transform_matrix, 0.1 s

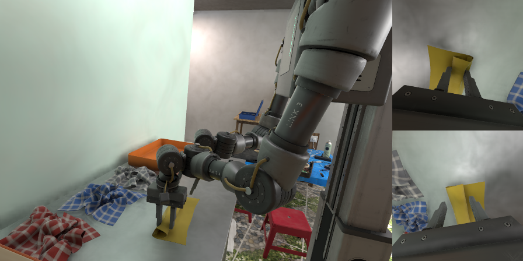R 421 -50 55, 28 2 -96, -96 -7 -28, 53. L 416 136 28, 0 0 -100, 100 8 0, 30. Base. Camera 201 670 452, 25 -94 -21, -96 -27 8
right matrix: 0.077 -0.956 0.283 0.421 -0.997 -0.073 0.024 -0.050 -0.002 -0.284 -0.959 0.055; gripper: 0.053
left matrix: -0.080 0.997 0.000 0.416 0.997 0.080 -0.002 0.136 -0.002 0.000 -1.000 0.028; gripper: 0.030
base: 0.000 0.000 0.000

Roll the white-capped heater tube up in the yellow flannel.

right matrix: 0.076 -0.988 0.137 0.425 -0.997 -0.076 0.007 -0.051 0.004 -0.137 -0.991 0.053
left matrix: -0.080 0.997 0.000 0.416 0.997 0.080 -0.002 0.136 -0.002 0.000 -1.000 0.027; gripper: 0.028
